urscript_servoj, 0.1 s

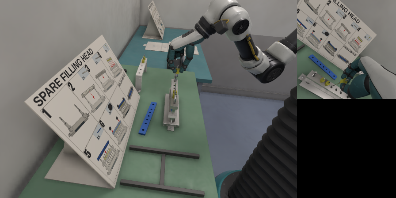R joints 23 11 109 -7 -99 25, 501 -330 190, 0 0 -100, 87 -50 0, 6, tips 16 36 124, 23 58 125, 6 55 126, -10 42 56, -22 42 51. Torso joints 436. Base. Camera 834 154 470, -34 -73 -59, -92 39 6
servoj([0.4071, 0.1852, 1.8991, -0.1237, -1.7332, 0.4404])
rq_move(240)
set_thumb([0.016, 0.036, 0.124])
set_index([0.023, 0.058, 0.125])
set_middle([0.006, 0.055, 0.126])
set_ring([-0.010, 0.042, 0.056])
set_little([-0.022, 0.042, 0.051])
set_torso([0.436])
set_base([0.000, 0.000, 0.0000])

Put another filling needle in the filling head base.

servoj([0.3838, 0.1740, 1.9050, -0.1493, -1.7014, 0.4363])
rq_move(255)
set_thumb([0.015, 0.048, 0.120])
set_index([0.022, 0.053, 0.123])
set_middle([0.006, 0.049, 0.123])
set_ring([-0.011, 0.043, 0.056])
set_little([-0.021, 0.041, 0.052])
